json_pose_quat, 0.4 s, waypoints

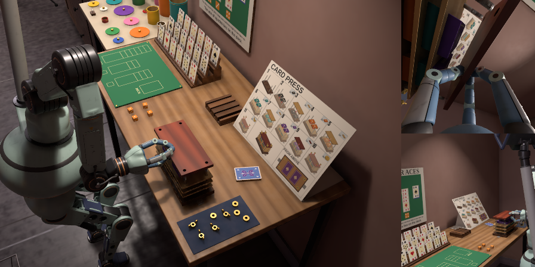R 270 -341 154, 100 0 -2, 2 -5 100, 5, tips 0 -16 146, 7 5 144, -3 6 145. Base. Camera -28 -1146 1079, 32 63 -71, 89 -45 0
{"arm": {"position": [0.270, -0.341, 0.154], "rotation": [0.483, 0.518, 0.494, 0.505], "gripper": 0.005, "thumb": [0.000, -0.016, 0.146], "index": [0.007, 0.005, 0.144], "middle": [-0.003, 0.006, 0.145]}, "base": [0.000, 0.000, 0.000]}

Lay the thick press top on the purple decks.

{"arm": {"position": [0.269, -0.340, 0.138], "rotation": [0.482, 0.514, 0.493, 0.510], "gripper": 0.031, "thumb": [0.000, 0.012, 0.128], "index": [-0.023, -0.013, 0.116], "middle": [0.027, -0.016, 0.113]}}
